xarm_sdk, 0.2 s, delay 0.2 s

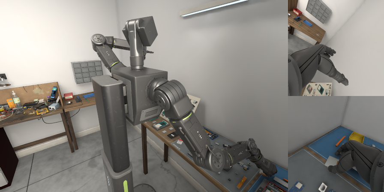R 569 -450 783, 45 10 -89, 20 -98 -1, 25, tips 12 13 104, 13 65 105, 5 36 62, -8 34 55, -18 32 50. L 420 444 1371, 96 17 -22, 23 -92 31, 81, tips 13 10 103, 18 -89 104, 3 -90 105, -11 -90 102, -24 -88 86. Base. Camera -264 -565 1439, 49 80 -35, 84 -54 -3
right.set_servo_cartesian([569.4, -449.6, 783.1, -179.4, -27.6, 11.0])
right.set_gripper_position(263)
right.move_thumb(12.3, 13.3, 104.3)
right.move_index(12.7, 65.2, 104.9)
right.move_middle(5.2, 36.5, 62.3)
right.move_ring(-7.9, 34.3, 55.2)
right.move_little(-18.1, 32.3, 49.7)
left.set_servo_cartesian([420.2, 444.5, 1371.1, 125.6, -67.9, 66.5])
left.set_gripper_position(850)
left.move_thumb(12.7, 10.3, 103.3)
left.move_index(17.7, -89.0, 104.3)
left.move_middle(3.3, -89.5, 105.3)
left.move_ring(-10.5, -90.1, 102.1)
left.move_little(-23.6, -87.9, 85.7)
base.move(0.0, 0.0, 0.0)

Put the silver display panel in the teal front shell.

right.set_servo_cartesian([567.7, -448.9, 770.2, -179.4, -26.3, 11.0])
right.set_gripper_position(264)
right.move_thumb(13.0, 13.6, 104.7)
right.move_index(12.7, 65.3, 104.8)
right.move_middle(5.2, 36.5, 62.4)
right.move_ring(-8.0, 33.6, 54.9)
right.move_little(-18.0, 32.3, 49.7)
left.set_servo_cartesian([420.0, 444.5, 1371.2, 125.5, -67.8, 66.6])
base.move(0.0, 0.2, 0.0)
